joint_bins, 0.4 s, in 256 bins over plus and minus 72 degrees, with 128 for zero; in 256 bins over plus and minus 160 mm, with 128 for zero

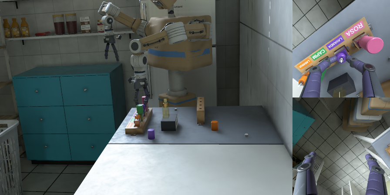R joints 132 42 -104 127 -83 32 83, 308 -270 271, 0 0 -100, 0 100 0, 126, tips 0 -74 146, 0 74 147. L joints 97 24 -110 88 -73 6 167, 425 224 84, 0 0 -100, -97 -23 0, 20, tips 0 19 146, 0 -18 146. Torso joints 530. Base. Camera 1321 1584 581, -54 -80 -27, -81 58 -7

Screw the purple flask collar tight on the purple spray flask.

129 128 128 127 127 129 127 255 128 128 128 128 128 128 136 126 117 131 137 134 62 6 128 121 125 128 137 124 125 128 128 128
